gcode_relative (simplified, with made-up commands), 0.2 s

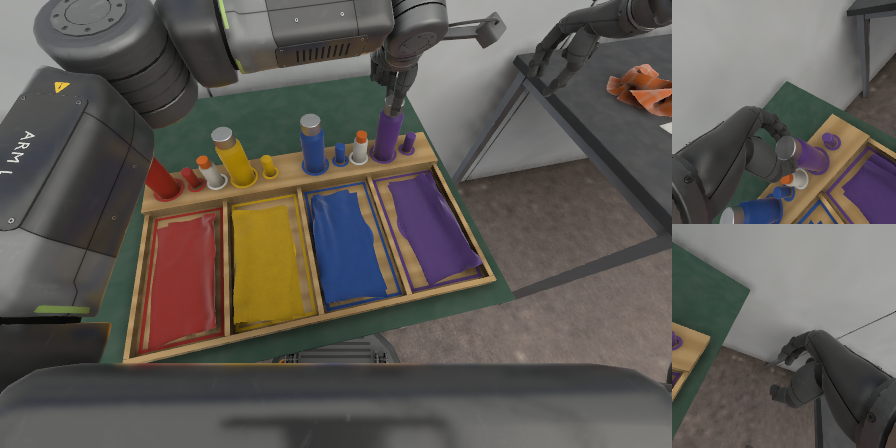R 560 -388 1022, 0 0 -100, 100 0 0, 40, tips 15 19 124, 23 74 125, 6 74 125, -10 40 66, -21 39 59. L 553 -118 980, 1 -2 -100, -99 10 -1, 32, tips 15 -23 124, 23 -70 125, 6 -69 125, -10 -43 56, -22 -42 51. Base. Head 0 57. Camera 102 -3 1315, 47 0 -88, 0 -100 0

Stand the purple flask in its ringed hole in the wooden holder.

T1 G91 G1 X0.0 Y0.0 Z0.0 A0.0 B0.0 C0.0 S39.7
T2 G91 G1 X-0.6 Y0.1 Z-5.5 A0.0 B0.0 C0.0 S16.5
